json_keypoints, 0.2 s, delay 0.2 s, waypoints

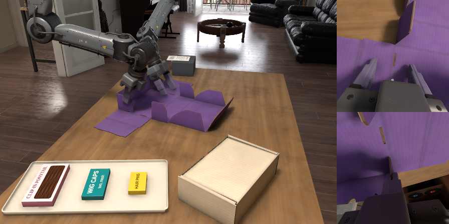R 244 -119 59, -40 0 -91, -1 -100 0, 2. L 296 115 21, 52 -1 -85, -1 -100 0, 70. Base. Camera 902 -964 552, -43 77 -46, 87 49 -1
{"right": {"points": [293.0, -119.7, 168.9, 244.6, -108.6, 59.1, 244.4, -130.3, 59.1]}, "left": {"points": [233.4, 115.3, 123.4, 295.4, 69.7, 21.0, 295.9, 159.4, 20.7]}, "base": [0.0, 0.0, 0.000]}

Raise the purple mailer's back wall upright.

{"right": {"points": [290.6, -119.6, 166.3, 246.0, -94.7, 54.9, 245.6, -144.4, 55.1]}, "left": {"points": [234.2, 115.3, 117.0, 296.3, 69.9, 14.5, 296.9, 159.5, 14.4]}, "base": [0.4, 0.0, 0.000]}
